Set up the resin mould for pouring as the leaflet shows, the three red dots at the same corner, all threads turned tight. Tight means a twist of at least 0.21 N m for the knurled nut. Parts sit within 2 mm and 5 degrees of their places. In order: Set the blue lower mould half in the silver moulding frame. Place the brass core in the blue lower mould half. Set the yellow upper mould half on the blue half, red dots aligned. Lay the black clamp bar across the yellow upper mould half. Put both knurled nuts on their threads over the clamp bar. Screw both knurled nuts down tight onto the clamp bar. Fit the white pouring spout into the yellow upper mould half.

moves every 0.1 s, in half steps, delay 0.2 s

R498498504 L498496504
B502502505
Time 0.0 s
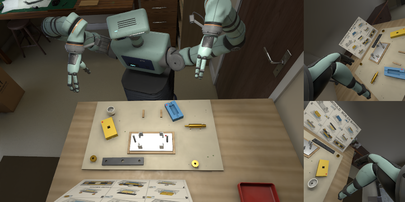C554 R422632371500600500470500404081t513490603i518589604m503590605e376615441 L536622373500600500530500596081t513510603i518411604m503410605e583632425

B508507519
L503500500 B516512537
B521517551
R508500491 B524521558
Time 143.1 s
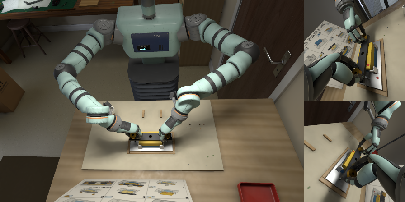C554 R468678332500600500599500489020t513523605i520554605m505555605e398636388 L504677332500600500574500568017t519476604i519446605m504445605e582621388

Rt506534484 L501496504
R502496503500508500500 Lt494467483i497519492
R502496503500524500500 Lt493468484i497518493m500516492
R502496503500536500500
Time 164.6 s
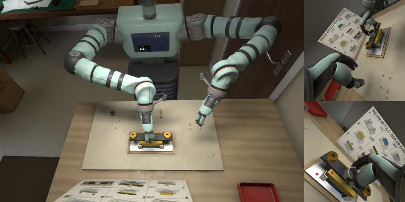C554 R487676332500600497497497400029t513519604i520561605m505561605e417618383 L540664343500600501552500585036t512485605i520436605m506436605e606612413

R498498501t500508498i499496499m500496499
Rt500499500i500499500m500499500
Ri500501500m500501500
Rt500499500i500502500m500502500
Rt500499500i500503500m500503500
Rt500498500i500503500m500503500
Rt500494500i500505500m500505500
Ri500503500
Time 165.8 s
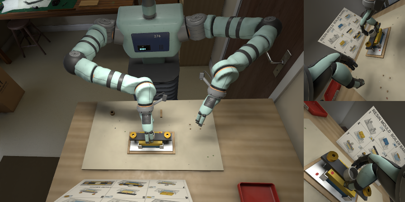C554 R487676332500600497498497400043t513512604i520567605m505568605e417618383 L540664343500600501552500585036t512485605i520436605m506436605e606612413

R485460507500496500500
R461448512500488500500e452472517
R435454518500482500500
R413474522501476502500
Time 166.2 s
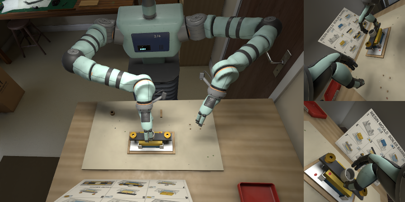C554 R486673332500600497498497400044t513511604i520567605m505568605e416615384 L540664343500600501552500585036t512485605i520436605m506436605e606612413

R403488525503474500500
R401492527503472500500
R401494527503472500500
R401494527503472500500
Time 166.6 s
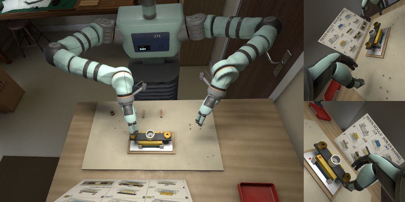C554 R468665337500600497516497401045t513511604i520568605m505568605e396613391 L540664343500600501552500585036t512485605i520436605m506436605e606612413

R406492526503472500500
R407492524503474500500
R422494521501478502500
R446496515501484502500
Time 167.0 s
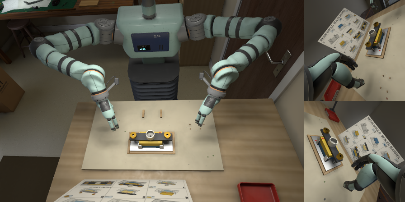C554 R447664342501600499537499407045t513511604i520568605m505568605e376615406 L540664343500600501552500585036t512485605i520436605m506436605e606612413

R471496508
R488498504503498500500
hold
R501496502500500500500
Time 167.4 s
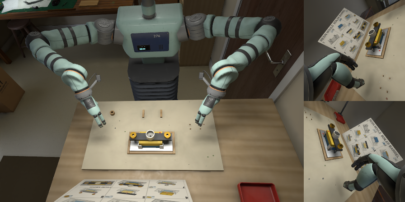C554 R434663346500600499548499412045t513511604i520568605m505568605e368616416 L540663343500600501552499585036t512485605i520436605m506436605e606612412

hold
hold
hold
hold
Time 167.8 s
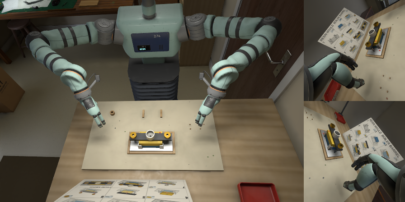C554 R434663346500600500548500412045t513511604i520568605m505568605e368616416 L540664343500600501552499585036t512485605i520436605m506436605e606612412

hold
hold
hold
hold
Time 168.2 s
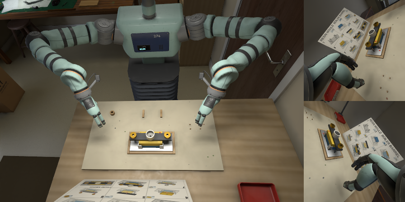C554 R434663346500600500548500412045t513511604i520568605m505568605e368616416 L540664343500600501552499585036t512485605i520436605m506436605e606612412

hold
hold
hold
hold
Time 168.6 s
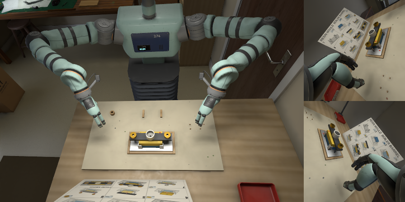C554 R434663346500600500548500412045t513511604i520568605m505568605e368616416 L540664343500600501552499585036t512485605i520436605m506436605e606612412

done
